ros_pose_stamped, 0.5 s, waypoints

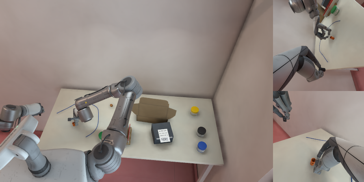R 571 -31 821, -2 31 -95, 99 15 3, 1, tips 18 38 122, 19 63 124, 7 47 78, -11 43 70. L 607 181 904, 49 11 -86, -30 95 -5, 4, tips 16 -36 134, 17 -65 136, 7 -47 74, -11 -45 66. Base. Camera -338 -274 2061, 67 -12 -74, -16 -99 2
right_pose: {position: {x: 0.5709, y: -0.0307, z: 0.8211}, orientation: {x: -0.642, y: -0.750, z: -0.111, w: 0.110}}
right_gripper: {position: 0.0008}
right_thumb: {thumb_x: 0.0175, thumb_y: 0.0376, thumb_z: 0.1222}
right_index: {index_x: 0.0191, index_y: 0.0626, index_z: 0.1239}
right_middle: {middle_x: 0.0069, middle_y: 0.0467, middle_z: 0.0783}
right_ring: {ring_x: -0.0108, ring_y: 0.0435, ring_z: 0.0697}
left_pose: {position: {x: 0.6067, y: 0.1806, z: 0.9039}, orientation: {x: -0.154, y: 0.953, z: 0.014, w: 0.260}}
left_gripper: {position: 0.0040}
left_thumb: {thumb_x: 0.0161, thumb_y: -0.0358, thumb_z: 0.1339}
left_index: {index_x: 0.0167, index_y: -0.0648, index_z: 0.1361}
left_middle: {middle_x: 0.0069, middle_y: -0.0472, middle_z: 0.0741}
left_ring: {ring_x: -0.0110, ring_y: -0.0446, ring_z: 0.0655}
base: {forward: 0.0000, left: 0.0000, turn_left: 0.000}

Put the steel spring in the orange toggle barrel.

right_pose: {position: {x: 0.5693, y: -0.0168, z: 0.8144}, orientation: {x: -0.642, y: -0.750, z: -0.111, w: 0.110}}
right_gripper: {position: 0.0000}
right_thumb: {thumb_x: 0.0175, thumb_y: 0.0384, thumb_z: 0.1220}
right_index: {index_x: 0.0192, index_y: 0.0619, index_z: 0.1237}
right_middle: {middle_x: 0.0069, middle_y: 0.0466, middle_z: 0.0781}
right_ring: {ring_x: -0.0108, ring_y: 0.0435, ring_z: 0.0703}
left_pose: {position: {x: 0.6066, y: 0.1807, z: 0.9041}, orientation: {x: -0.154, y: 0.953, z: 0.013, w: 0.260}}
left_gripper: {position: 0.0000}
left_thumb: {thumb_x: 0.0180, thumb_y: -0.0401, thumb_z: 0.1334}
left_index: {index_x: 0.0172, index_y: -0.0602, index_z: 0.1349}
left_middle: {middle_x: 0.0069, middle_y: -0.0471, middle_z: 0.0745}
left_ring: {ring_x: -0.0110, ring_y: -0.0446, ring_z: 0.0654}
base: {forward: 0.0000, left: 0.0001, turn_left: 0.000}
